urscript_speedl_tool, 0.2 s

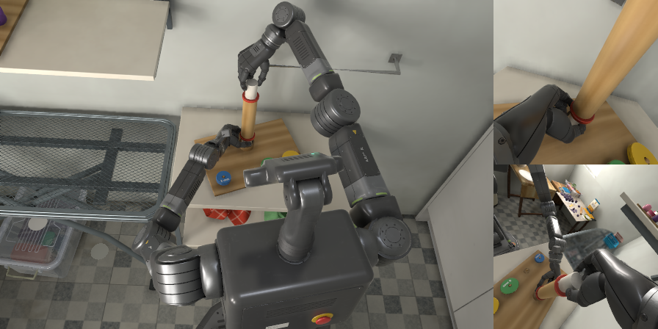R 68 909 916, 0 100 0, -88 0 -47, 18, tips 15 24 125, 15 71 126, 7 43 74, -10 40 66, -21 39 59. L 64 1169 914, 81 55 23, 28 0 -96, 16, tips 16 -25 124, 15 -69 126, 7 -45 63, -10 -43 56, -22 -42 51. Base. Camera 1217, 5 82 57, 100 -6 0

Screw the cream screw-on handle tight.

speedl(in_tool([0.003, 0.004, -0.001, 0.00, 0.00, 0.00]), a=5) # right
rq_move(251) # right
set_thumb([0.014, 0.112, -0.048]) # right
set_index([0.018, -0.110, -0.047]) # right
set_middle([0.000, 0.000, -0.016]) # right
set_ring([0.000, 0.000, -0.014]) # right
set_little([0.003, 0.000, -0.008]) # right
speedl(in_tool([-0.001, 0.000, -0.002, 0.00, 0.00, 0.00]), a=5) # left
rq_move(252) # left
set_thumb([0.000, 0.000, 0.000]) # left
set_index([0.000, 0.000, 0.000]) # left
set_middle([0.000, 0.000, 0.000]) # left
set_ring([0.000, 0.000, 0.000]) # left
set_little([0.000, 0.000, 0.000]) # left
set_base([0.000, 0.000, 0.00])
